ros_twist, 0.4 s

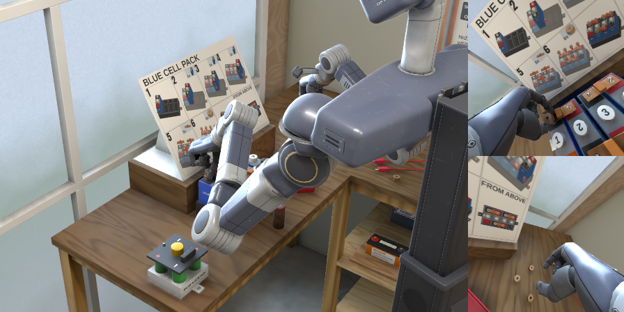R 624 -296 172, 0 0 -100, 96 -29 0, 16, tips 15 25 124, 16 69 125, 7 43 74, -10 40 66, -21 39 60. L 539 134 146, 0 0 -100, -96 -29 0, 1, tips 3 -35 124, 28 -57 126, 7 -45 70, -10 -42 62, -22 -41 56. Base. Camera -666 954 1085, 68 -51 -52, -60 -80 1

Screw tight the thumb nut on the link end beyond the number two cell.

right_twist: {linear: {x: 0.000, y: 0.000, z: 0.000}, angular: {x: 0.00, y: 0.00, z: 0.00}}
right_gripper: {position: 0.016}
right_thumb: {thumb_x: 0.000, thumb_y: 0.000, thumb_z: 0.000}
right_index: {index_x: 0.000, index_y: 0.000, index_z: 0.000}
right_middle: {middle_x: 0.000, middle_y: 0.000, middle_z: 0.000}
right_ring: {ring_x: 0.000, ring_y: 0.000, ring_z: 0.000}
right_little: {little_x: 0.000, little_y: 0.000, little_z: 0.000}
left_twist: {linear: {x: 0.000, y: 0.000, z: 0.000}, angular: {x: 0.00, y: 0.00, z: 0.00}}
left_gripper: {position: 0.013}
left_thumb: {thumb_x: 0.032, thumb_y: 0.020, thumb_z: 0.000}
left_index: {index_x: -0.035, index_y: -0.017, index_z: -0.001}
left_middle: {middle_x: 0.000, middle_y: 0.000, middle_z: 0.000}
left_ring: {ring_x: 0.000, ring_y: 0.000, ring_z: 0.000}
left_little: {little_x: 0.000, little_y: 0.000, little_z: 0.000}
cmd_vel: {linear: {x: 0.000, y: 0.000}, angular: {z: 0.000}}
